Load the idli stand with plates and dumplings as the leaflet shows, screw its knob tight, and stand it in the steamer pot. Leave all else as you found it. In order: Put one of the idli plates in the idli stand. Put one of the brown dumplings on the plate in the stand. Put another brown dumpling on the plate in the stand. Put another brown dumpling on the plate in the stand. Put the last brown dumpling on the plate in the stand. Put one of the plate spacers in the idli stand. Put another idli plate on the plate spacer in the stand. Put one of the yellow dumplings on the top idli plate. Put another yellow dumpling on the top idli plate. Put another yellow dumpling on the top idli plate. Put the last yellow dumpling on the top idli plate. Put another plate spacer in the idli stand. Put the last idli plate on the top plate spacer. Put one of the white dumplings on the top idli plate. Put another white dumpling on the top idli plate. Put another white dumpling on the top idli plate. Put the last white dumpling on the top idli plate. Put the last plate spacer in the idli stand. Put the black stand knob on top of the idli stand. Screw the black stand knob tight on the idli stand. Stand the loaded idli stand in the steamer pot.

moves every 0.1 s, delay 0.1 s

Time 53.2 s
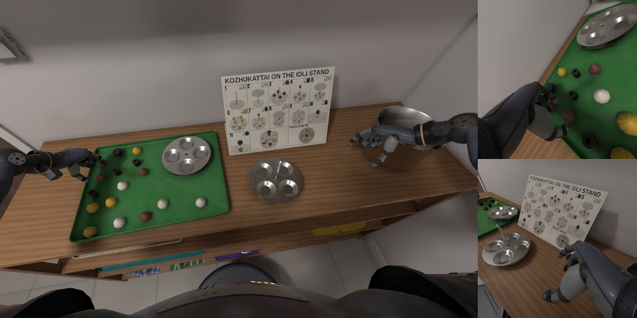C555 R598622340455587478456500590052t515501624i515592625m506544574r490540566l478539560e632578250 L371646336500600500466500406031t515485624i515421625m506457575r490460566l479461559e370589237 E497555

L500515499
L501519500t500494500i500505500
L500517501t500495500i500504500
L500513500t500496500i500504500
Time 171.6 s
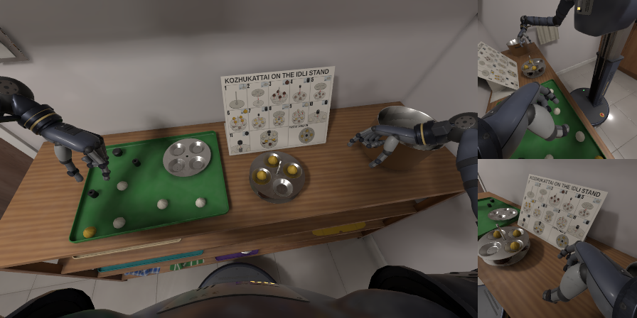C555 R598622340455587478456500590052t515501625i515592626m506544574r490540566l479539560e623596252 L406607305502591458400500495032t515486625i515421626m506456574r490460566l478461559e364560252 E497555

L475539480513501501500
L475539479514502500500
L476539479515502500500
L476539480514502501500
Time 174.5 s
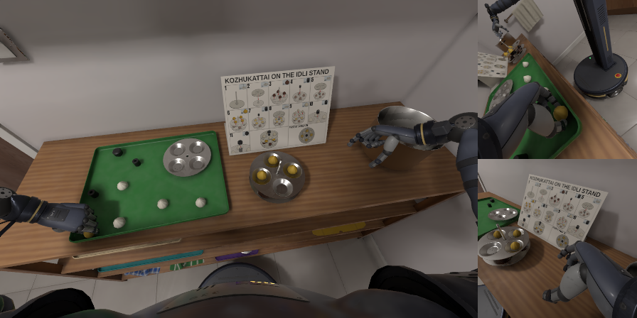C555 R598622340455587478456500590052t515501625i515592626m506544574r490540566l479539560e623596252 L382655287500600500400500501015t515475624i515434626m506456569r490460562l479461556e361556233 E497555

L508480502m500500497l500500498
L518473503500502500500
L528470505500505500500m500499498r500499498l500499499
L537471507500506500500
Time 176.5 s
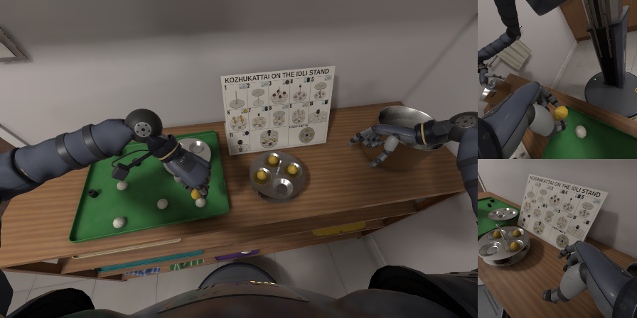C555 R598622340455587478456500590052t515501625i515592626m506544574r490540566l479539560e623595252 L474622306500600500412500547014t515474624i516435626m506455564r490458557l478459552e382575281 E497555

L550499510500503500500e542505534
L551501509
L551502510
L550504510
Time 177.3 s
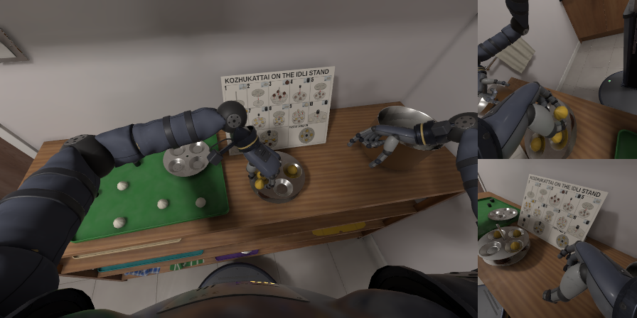C555 R598622340455587478456500590052t515501625i515592626m506544574r490540566l479539560e623595252 L519625315500600499414500550014t515474624i516435626m506455564r490458557l478459552e422580305 E497555

L537518508
L528521506
L520522504
L511520502
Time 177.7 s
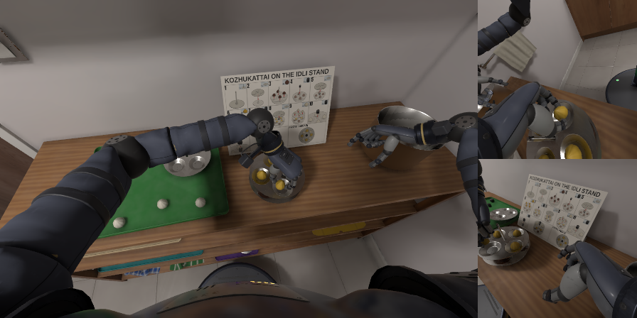C555 R598622340455587478456500590052t515501625i515592626m506544574r490540566l479539560e623595252 L535635318500600500414500550014t515474624i516435626m506455564r490458557l478459552e441584307 E497555

L505516501
L501509501
L500503500
hold
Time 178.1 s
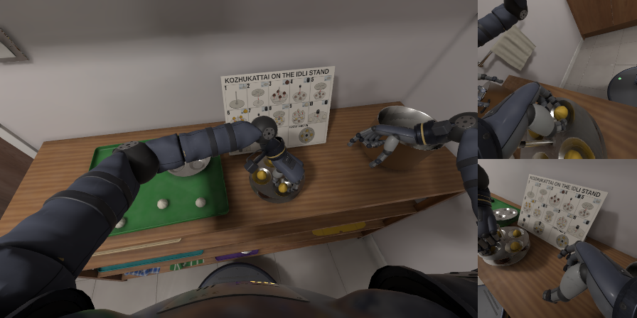C555 R598622340455587478456500590052t515501625i515592626m506544574r490540566l479539560e623595252 L536640318500600500414500550014t515474624i516435626m506455564r490458557l478459552e444586306 E497555

hold
L500498500t500495499i500505498
L500497500t500498500i500502500
L500495499t500501500i500499500
L500492499t500502500i500498500
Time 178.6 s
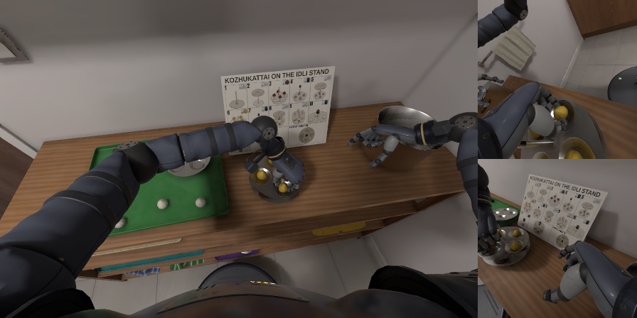C555 R598622340455587478456500590052t515501625i515592626m506544574r490540566l479539560e623595252 L536639318500600500414500550015t515475624i515435625m506455564r490458557l478459552e443586306 E497555

L499487500t500503500i500497500
L497483500t500504500i500496500
L485484494499496501500t500508500i500490500m500499503r500501504l500500502e481491503
L471487489498492501500t500505500m500500506l500500503e465493501
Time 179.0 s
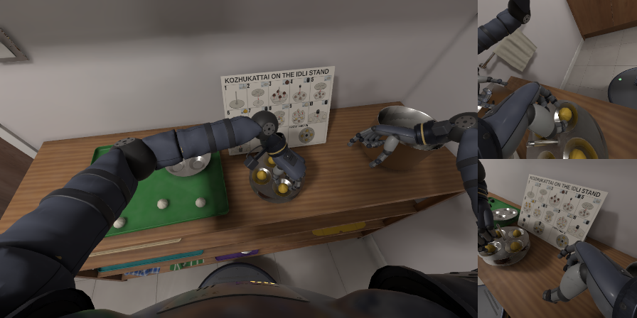C555 R598622340455587478456500590052t515501625i515592626m506544574r490540566l479539560e623595252 L535633318500600500413500550021t515479624i515430626m506455564r490458557l478459552e439583307 E497555

L459490492497489501500t500503500m500500506l501502505
L452493497497487501500i500499500m500501505r500500502l500501503
L449496501496486501500m500501504r500500502
L449499505496485502500m500501503l500500502
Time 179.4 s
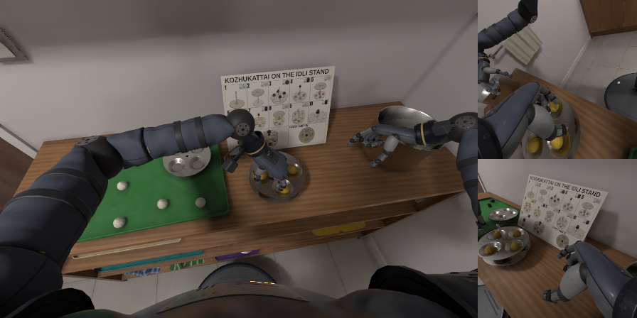C555 R598622340455587478456500590052t515501625i515592626m506544574r490540566l479539560e623595252 L517629315499600496406500533029t515483624i515423626m506456572r490459562l478460557e417582303 E497555

L449501509495484502500r500500502
L449502512495484501500e455494478
L449504513495483500500r500500502e458493476
L449504514495483500500l501501501
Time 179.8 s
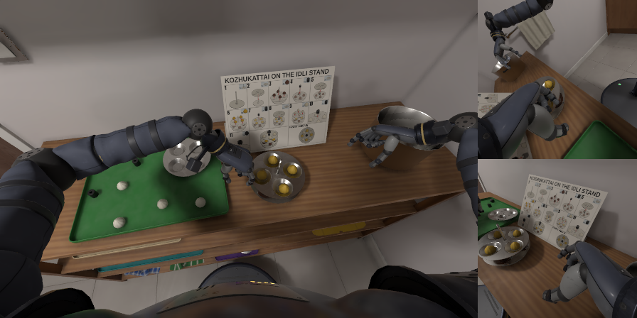C555 R598622340455587478456500590052t515501625i515592626m506544574r490540566l479539560e623595252 L497629318499600490401500512029t515483624i515423626m506457574r490459564l478460558e402581296 E497555

L450505515495483500500r500501501
L452506516496482500500
L453507516496482500500r500501501
L453507516495483500500
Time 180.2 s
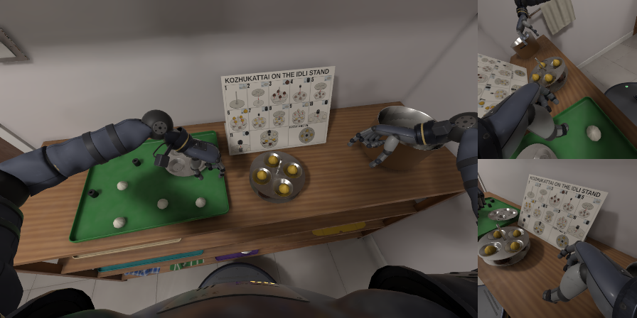C555 R598622340455587478456500590052t515501625i515592626m506544574r490540566l479539560e623595252 L475631325503599483401501485029t515483624i515423626m506457574r490459565l479461559e386579284 E497555

L452507517495483499500
L452507518496482499500e483492480
L452507518496482498500e485492482
L452507518496483498500
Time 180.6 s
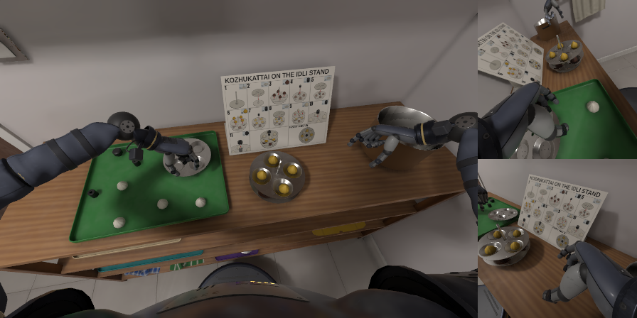C555 R598622340455587478456500590052t515501625i515592626m506544574r490540566l479539560e623595252 L454635332510597478409500459029t515483624i515423626m506457574r490460566l479461560e377576274 E497555

L452508519497483498500
L451509519497483498500
L451509519497483497500
L451509519497484497500
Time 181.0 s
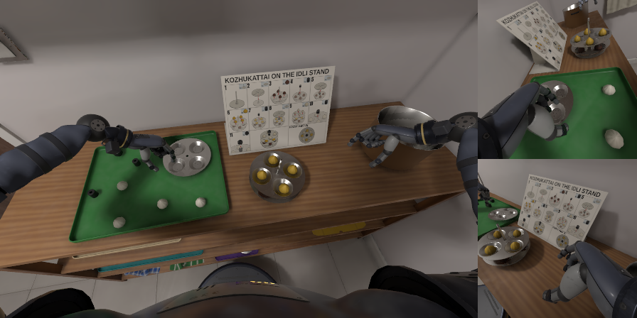C555 R598622340455587478456500590052t515501625i515592626m506544574r490540566l479539560e623595252 L432638340520595477423500436029t515483624i515423626m506457574r491460566l479461560e373575267 E497555

L452508519498485498500
L455508518498486498500e501500502
L461507515498489498500
L467505512499491499500
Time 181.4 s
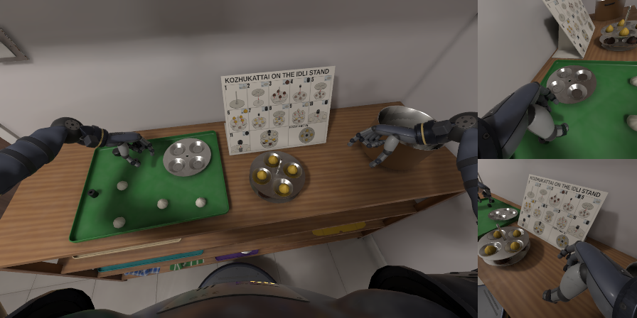C555 R598622340455587479456500590052t515501625i515592626m506544574r490540566l479539560e623595252 L409642349530593479442500419029t515483624i515423626m506457574r491460566l479461560e373576267 E497555

L473504509499493499500
L480502507500495499500
L490502503
L497500501
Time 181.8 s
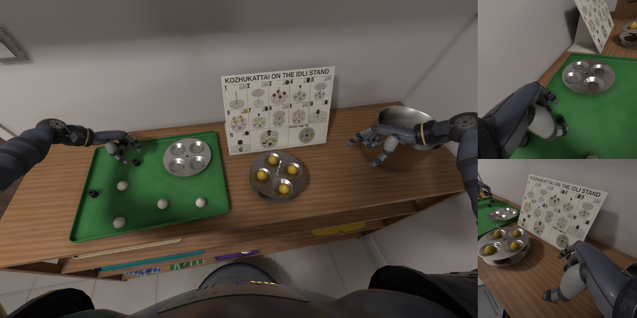C555 R598622340455587478456500590052t515501625i515592626m506544574r490540566l479539560e623595252 L400643353534592480449500414029t515483624i515423626m506457574r490460566l479461560e374577268 E497555

hold
L500500500
L500502500t500496500i500505500
L500508500t500495500
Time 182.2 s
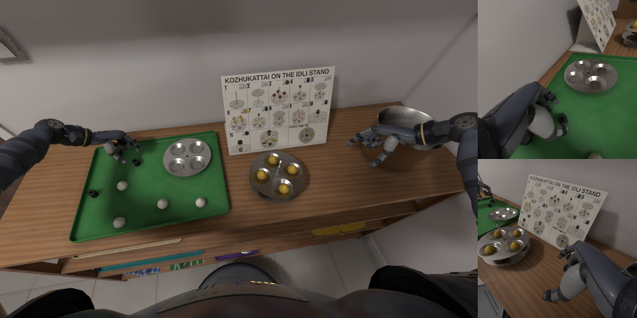C555 R598622340455587478456500590052t515501625i515592626m506544574r490540566l479539560e623595252 L399643353534592481450500414029t515483624i515423626m506457574r490460566l479461560e374578268 E497555

L500515500499500500500t500495500i500506500
L500518500t500496500i500506500
L500517500t500496500i500506500
L500513500t500496500i500506500
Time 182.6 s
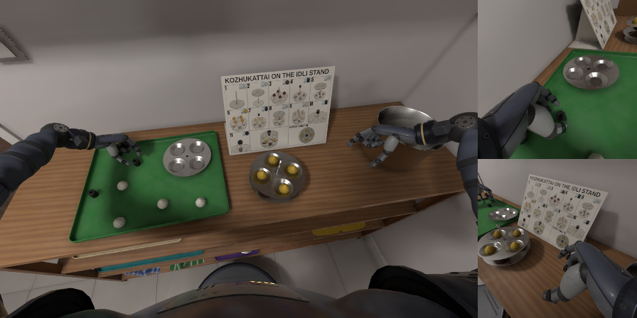C555 R598622340455587478456500590052t515501625i515592626m506544574r490540566l479539560e623595252 L399650353534592480450500414019t515478624i515431626m506457574r491460566l479461560e377581270 E497555

L500508500t500496500i500506500
L500504500t500496500i500506500
Lt500496500i501506500
Lt500498500
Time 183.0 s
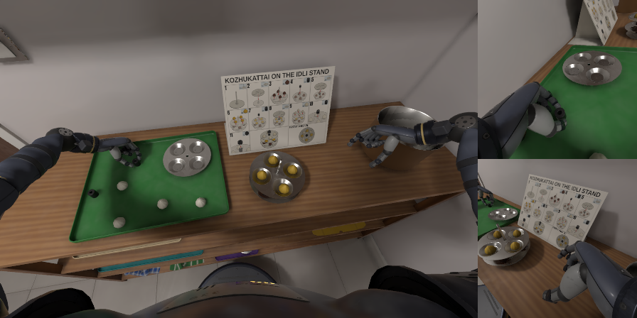C555 R598622340455587478456500590052t515501625i515592626m506544574r490540566l479539560e623595252 L399653353534592480450500414012t515474624i515437626m506457574r491460566l479461560e378582271 E497555

Lt500496499i501505498r500500499
Lt501491498i501509497m500500497r500500497l500500498
Lt501488497i501511496
Lm500500497r500500497l501500497
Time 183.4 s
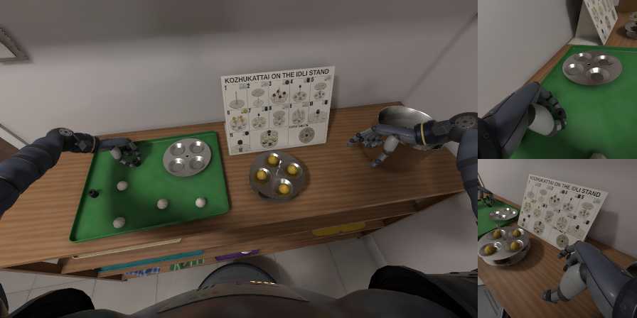C555 R598622340455587478456500590052t515501625i515592626m506544574r490540566l479539560e623595252 L399653353534592480450500414010t515473625i516439626m506456573r491460565l479461559e378582271 E497555

Lt501487497i502512497m500500497r500500497
L501498499m500500497l501499497
L506491499i502512496m500500497r499500497
L512485498
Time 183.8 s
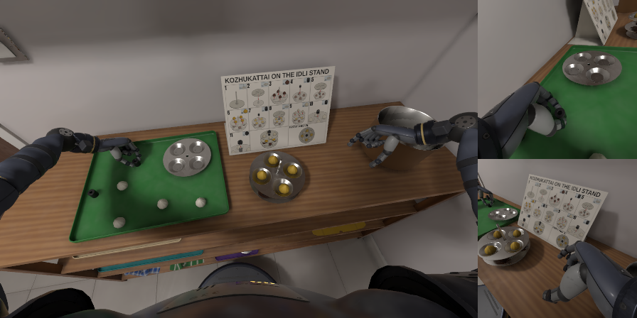C555 R598622340455587478456500590052t515501625i515592626m506544574r490540566l479539560e623595252 L399653353534592480450500414009t516472624i516439626m506456569r491460561l480461556e378582270 E497555

L525481496m500500497r500499497l500500498e490488491
L537481494e490487491
L545482493m500500497r500499498l500500498e492489493
L548484492e495491496
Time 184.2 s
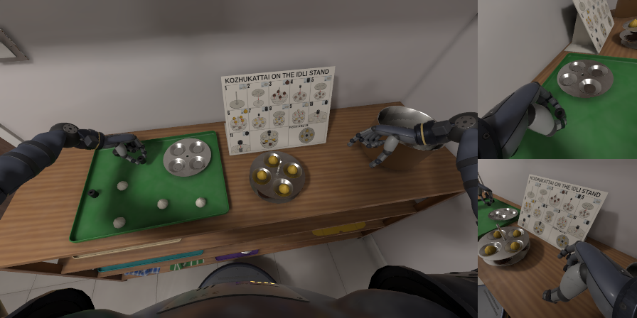C555 R598622340455587478456500590052t515501625i515592626m506544574r490540566l479539560e623595252 L410646352534592480450500414009t516472624i516440626m507456566r490459558l479460553e374578267 E497555

L550485492
L550485493t501488497m500499498r499499499l500499499
L551486492
L551486492
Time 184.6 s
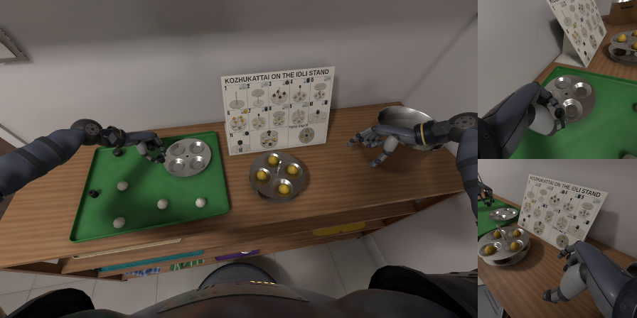C555 R598622340455587478456500590052t515501625i515592626m506544574r490540566l479539560e623596252 L431639348533592480450500414009t516472624i516440626m507456564r490459557l479460552e373575267 E497555

L551487492r500498499l500499499
L551487492e509498517
L550487492e510496519
L550487492
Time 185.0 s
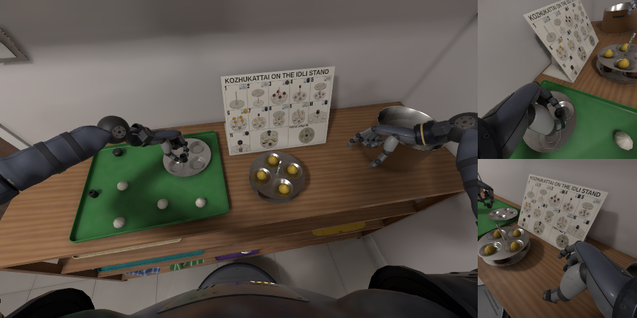C555 R598622340455587478456500590052t515501625i515592626m506544574r490540566l479539560e623596252 L457632344533592480450500414009t516472624i516440626m507455562r490457556l478458550e377574275 E497555

L551488492
L551488492
L551488493
L551488493
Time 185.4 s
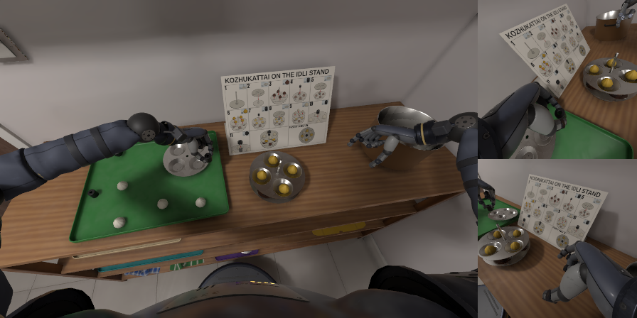C555 R598622340455587478456500590052t515501625i515592626m506544574r490540566l479539560e623595252 L477627341534592480449500414009t516472624i516440626m507455562r490457556l478458550e383575283 E497555

L551488492
L551488492
L551488492e534503524
L550489492501499500500e539501524
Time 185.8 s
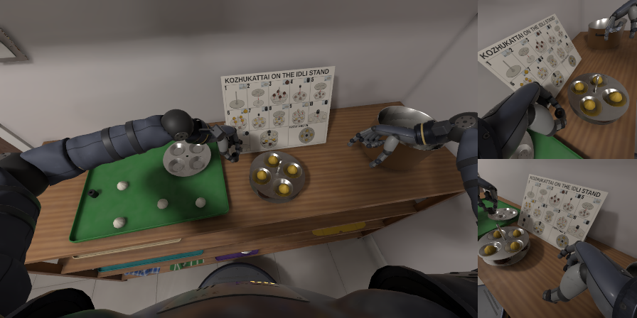C555 R598622340455587478456500590052t515501625i515592626m506544574r490540566l479539560e623595252 L502622338534592480450499414009t516472624i516440626m507455562r490457556l478458550e401579296 E497555

L548489492
L545490492
L538491494
L531492495
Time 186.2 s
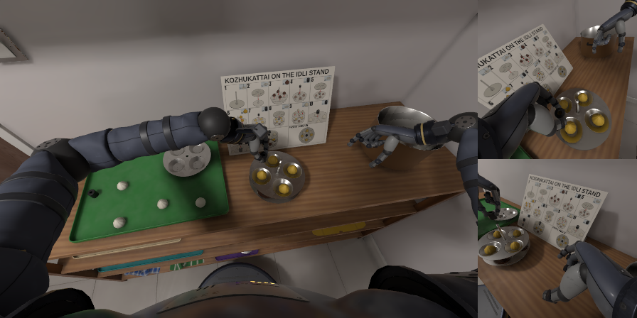C555 R598622340455587478456500590052t515501625i515592626m506544574r490540566l479539560e623595252 L521617335534592481450500413009t516472624i516440626m507455562r490457556l478458550e414580303 E497555

L523494496
L516496497
L508497498
hold
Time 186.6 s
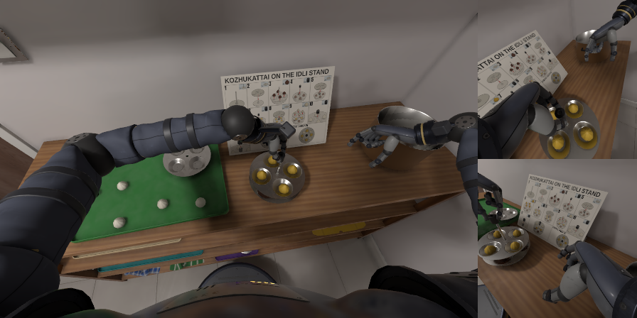C555 R598622340455587478456500590052t515501625i515592626m506544574r490540566l479539560e623595252 L532615333533592481450500413009t516472624i516440626m507455562r490457556l478458550e424580306 E497555

hold
hold
L500500500
L500501500
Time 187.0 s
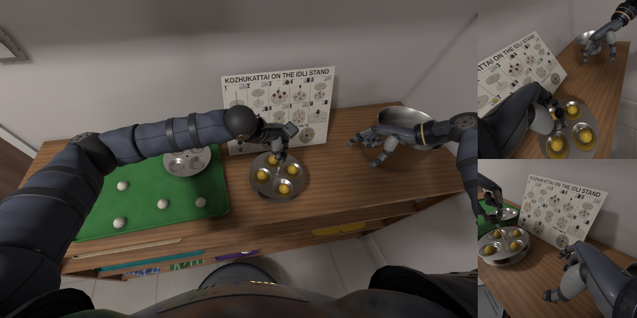C555 R598622340455587478456500590052t515501625i515592626m506544574r490540566l479539560e623595252 L533614333534592481450500413009t516472624i516440626m507455562r490457556l478458550e424580306 E497555

L500502501
L499503502
L499505501
L500506500
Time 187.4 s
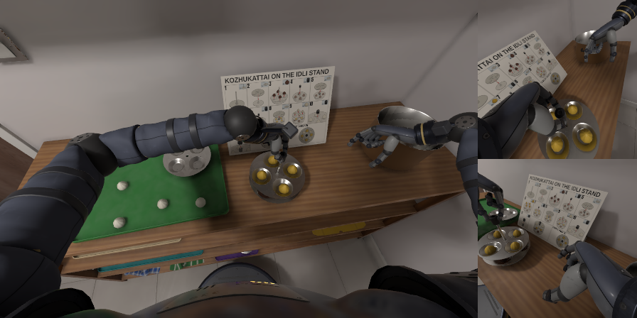C555 R598622340455587478456500590052t515501625i515592626m506544574r490540566l479539560e623595252 L532616333534592481450500413009t516472624i516440626m507455562r490457556l478458550e424580306 E497555

L500506500
L500505499
hold
hold
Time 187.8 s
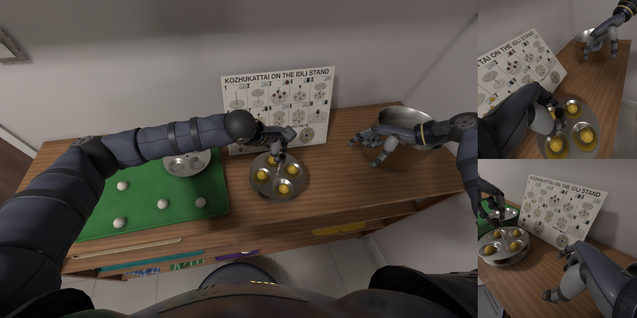C555 R598622340455587478456500590052t515501625i515592626m506544574r490540566l479539560e623595252 L532618333534592481450500413009t516472624i516440626m507455562r490457556l478458550e424582306 E497555

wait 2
L500509500e500500500
L500519500
L499524500
L499525500
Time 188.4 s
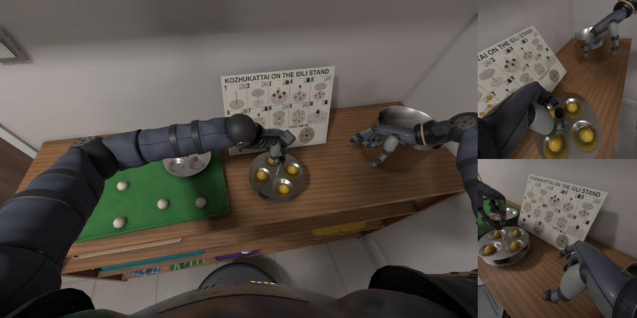C555 R598622340455587478456500590052t515501625i515592626m506544574r490540566l479539560e623595252 L533622333534592481450500413009t516472624i516440626m507455562r490457556l478458550e424583305 E497555

L500523500
L500520500
L500516500
L500511500
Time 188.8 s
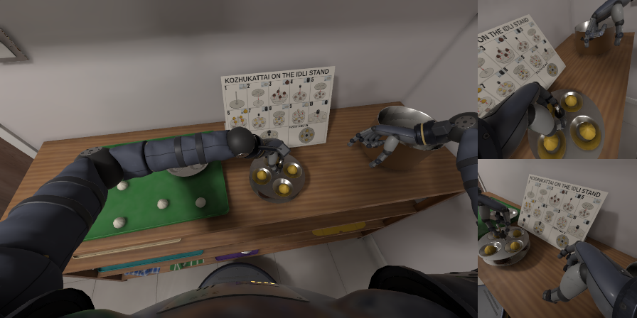C555 R598622340455587478456500590052t515501625i515592626m506544574r490540566l479539560e623595252 L532632333534592481450500413009t516472624i516440626m507455562r490457556l478458550e425588303 E497555

L500506499
hold
hold
hold
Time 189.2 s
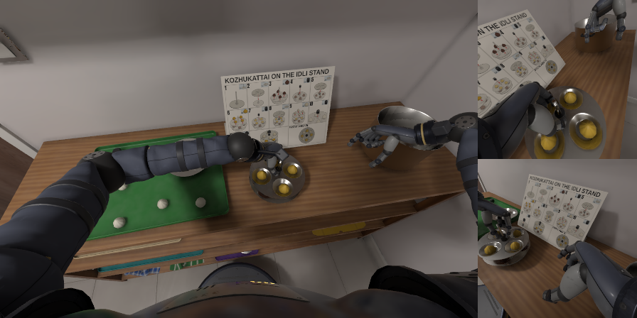C555 R598622340455587478456500590052t515501625i515592626m506544574r490540566l479539560e623595252 L532636333534592481450500413009t516472624i516440626m507455562r490457556l478458550e425590302 E497555

R488494501 L500499500t501494499i501506499
R476488502499501501500 L500498500t501500500i500501500
R465486502499503501500 L498497501t500502500i500499500
R457486501500504501500 L497495501t500503500i500498500
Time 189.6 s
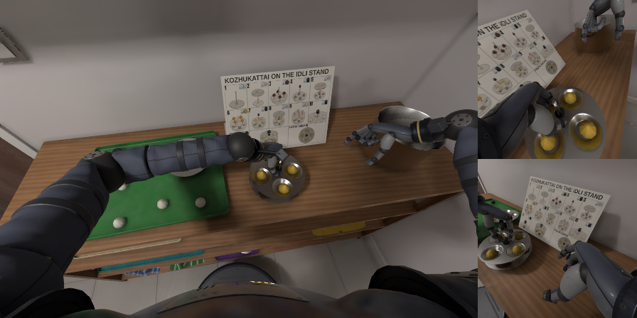C555 R591619340454586478458500591052t515501625i515592626m506544574r490540566l479539560e622596253 L532635333534592481450500413011t516473625i516439626m507455562r490457556l478458550e425589302 E497555

R452489500500504501500 L494492503t500503500i500496500
R450491500499504502500 L490489505t500507500i500490500m500500502r500501502l500501501
R449493501499504503500 L485486509t499514499i499483499m500501507r500504504l501502505
R448494501500505502500 L480486511t499520499i499478499m500502508r500501505l500501504
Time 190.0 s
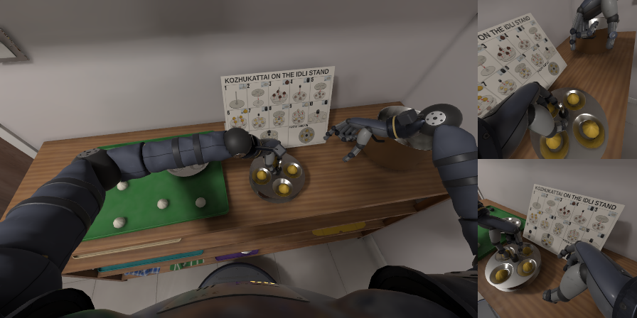C555 R572614341452585480462500593052t515501625i515592626m506544574r490540566l479539560e620599254 L530632335534592481450500413018t516477625i516434626m507455563r490457556l478459551e423588302 E497555

R448496501500505502500 L472494510499499499500t499518500i499480500m500501507r500501503l501502504e476489497
R449498501500505502500 L465503509499497498500t500510500i500488500m500500505r500499504l501501504
R449500502499505502500 L458507509498495497500t500504500l501500504
R449501502499505502500e474519517 L453509509498494497500r500500503
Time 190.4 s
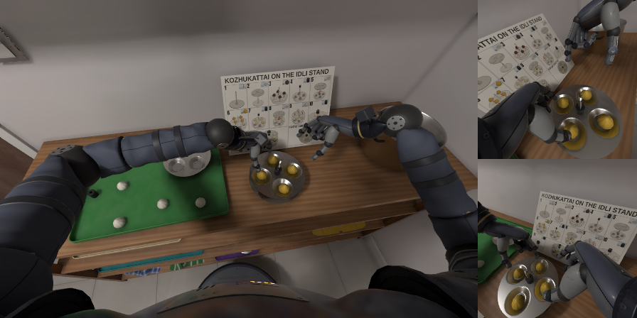C555 R549613341448584483469500595052t515501625i515592626m506544574r490540566l479539560e614604260 L518629339535592481452500412050t515498624i515409626m507457572r490459562l479461556e412584300 E497555

R451503503500505502500 L451510510498493497500m500500501l500500502
R453504504500505502500 L451509511498493496500r500501501
R453506504500505502500 L451509510498493496500r500501501
R452509505500505502500 L451509510499492496500r500501501e470494477
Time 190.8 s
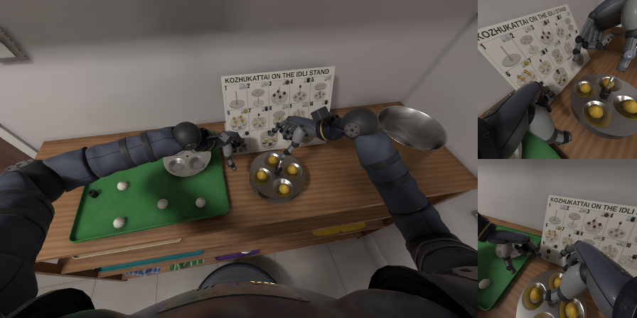C555 R527614343445582486477500597052t515501625i515592626m506544574r490540566l479539560e602611268 L497633344542589482461500408052t515499624i515408626m507457574r490459565l479461560e397584291 E497555

R451511506500505503500 L451510510499492496500
R451514507500506503500 L451510511498492496500
R453517509500506502500 L451509511498491496500
R455520511500505501500 L451509510499491496500
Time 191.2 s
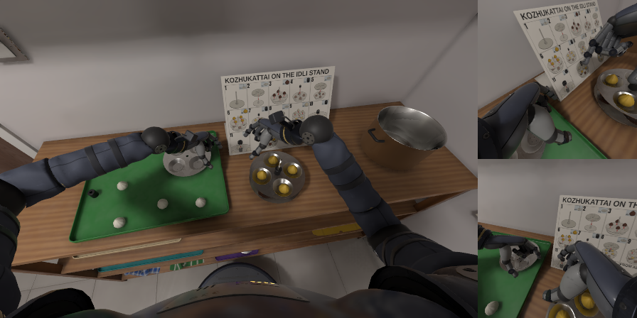C555 R506619346440580490485500599052t515501625i515592626m506544574r490540566l479539560e586619273 L476637348550586486473500404052t515499624i515408626m507457574r490460566l479461560e385581281 E497555

R458524512500505502500 L451510509499492496500
R461527514500505502500 L451510510499492496500
R466531516500504502500e480500508 L451509510500492496500e488494485
R472533517501504502500e495493516 L452509510500493496500
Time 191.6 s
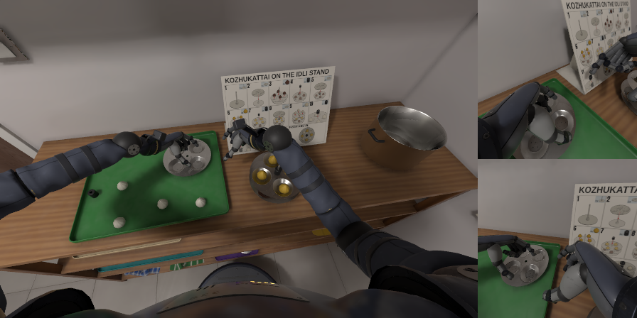C555 R486629351438578494492501600052t515501625i515592626m506544574r490540566l479539560e569623275 L454641353556582492486499401052t515499624i515408626m507457574r490460566l479461560e377579272 E497555

R481532517501504501500e500491517 L454509510500493496500
R488529515500503501500e496494511 L457509509500494496500
R493523512500502501500e492498505 L461507508500495497500
R495517509e492500502 L468506506500496498500
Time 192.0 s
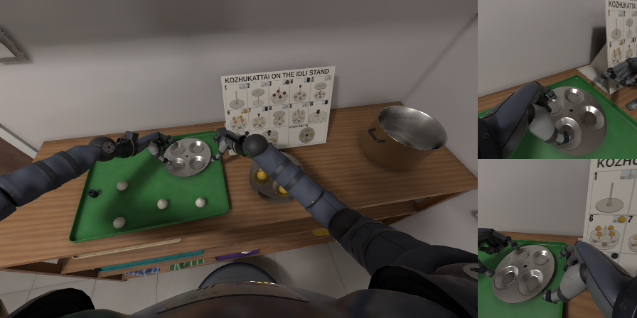C555 R476643358436577498496500600052t515501625i515592626m506544574r490540566l479539560e566620281 L433645358562578498496500400052t515499624i515408626m507457574r490460566l479461560e374580265 E497555

R497509505500501500500e495500501 L475505505500497499500
L482504504500498499500
L491501502
L497500500
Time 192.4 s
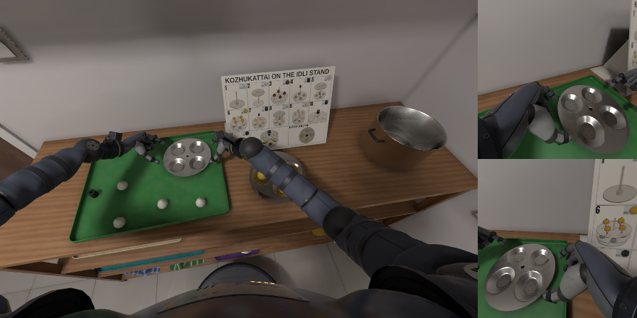C555 R474647361436577498498500600052t515501625i515592626m506544574r490540566l479539560e564620282 L422647360564577501501500400052t515499624i515408626m507457574r490460566l479461560e375583263 E497555

R501500500
L500500500
hold
Re493505493
Re485509487
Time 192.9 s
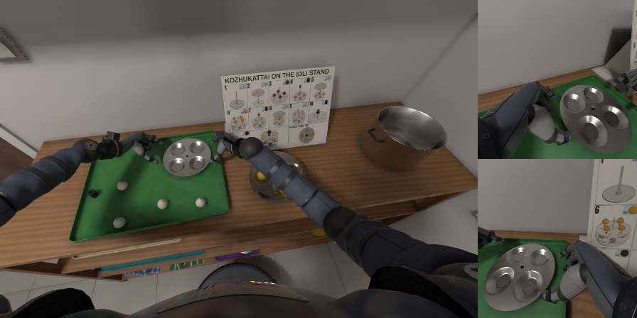C555 R475647361436577498498500600052t515501625i515592626m506544574r490540566l479539560e564620282 L421647360564577501501500400052t515499624i515408626m507457574r490460566l479461560e374583263 E497555

Re482509485
Re485507488
hold
hold
